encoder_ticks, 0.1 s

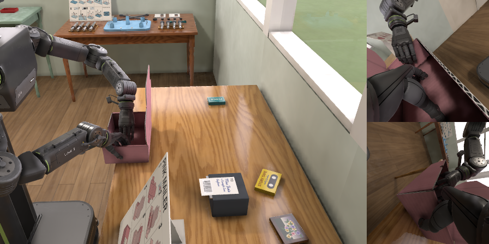R joints 39 54 -65 117 56 -40 -42, 459 -114 818, 49 0 -87, 0 100 0, 36, tips 13 20 104, 18 68 105, 3 68 105, -10 64 102, -24 65 92. L joints 59 37 -83 96 88 -49 -40, 453 35 794, 0 -2 -100, -1 100 -2, 81, tips 13 11 103, 18 -88 105, 3 -90 105, -10 -90 102, -23 -88 85. Torso joints 700. Base. Camera 664 -1099 1567, 3 85 -53, 100 -4 -1
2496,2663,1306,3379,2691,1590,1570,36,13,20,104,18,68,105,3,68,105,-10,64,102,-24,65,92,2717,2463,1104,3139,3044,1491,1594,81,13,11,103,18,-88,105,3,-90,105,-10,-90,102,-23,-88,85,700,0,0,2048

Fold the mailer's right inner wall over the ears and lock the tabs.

2490,2671,1306,3380,2681,1601,1568,30,13,22,104,17,61,104,3,65,105,-10,61,102,-23,64,92,2720,2455,1096,3131,3034,1483,1603,81,13,10,103,18,-89,105,3,-88,106,-10,-90,102,-23,-88,85,700,0,0,2048
